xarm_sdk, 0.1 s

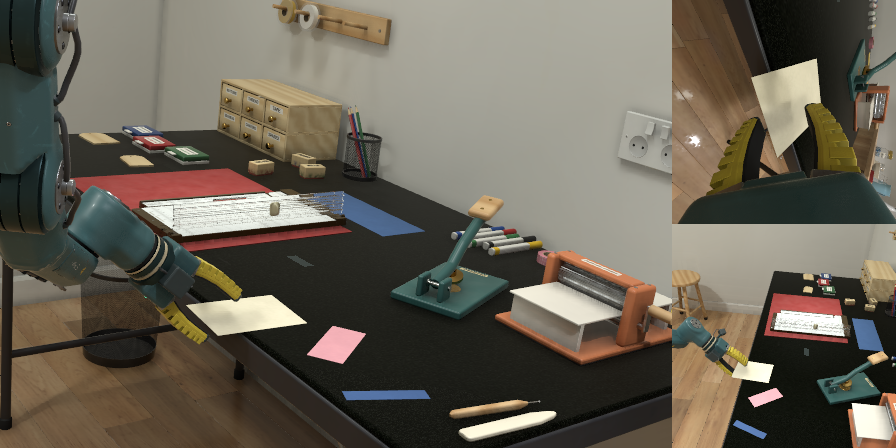R 314 145 10, 76 -2 -65, 65 0 76, 55. Base. Camera -316 -891 533, 59 75 -30, 80 -59 12
arm.set_servo_cartesian([314.4, 144.9, 9.7, 130.6, 0.6, 89.2])
arm.set_gripper_position(512)
base.move(0.0, 0.0, 0.0)

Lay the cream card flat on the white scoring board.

arm.set_servo_cartesian([317.6, 149.2, 7.7, 121.0, 0.0, 89.7])
arm.set_gripper_position(505)
